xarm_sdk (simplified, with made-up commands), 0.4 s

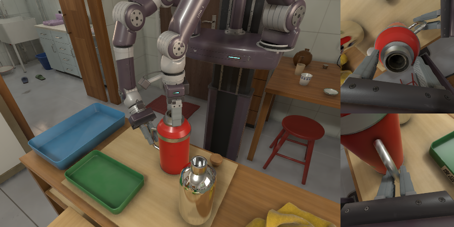R 456 -111 96, 25 70 -66, 94 -35 -1, 15. L 453 -16 251, 0 0 -100, -73 -68 0, 76. Base. Camera 902 267 627, -68 -45 -57, -54 84 -2
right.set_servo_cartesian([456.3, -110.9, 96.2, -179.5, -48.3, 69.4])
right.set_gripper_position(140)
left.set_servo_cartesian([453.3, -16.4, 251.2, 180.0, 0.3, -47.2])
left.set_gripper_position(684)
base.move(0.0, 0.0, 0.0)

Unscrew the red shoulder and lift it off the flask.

right.set_servo_cartesian([456.1, -110.9, 96.4, -179.7, -48.3, 69.6])
right.set_gripper_position(0)
left.set_servo_cartesian([453.3, -16.3, 251.4, 179.9, 0.4, -96.5])
base.move(-0.1, 0.2, 0.0)
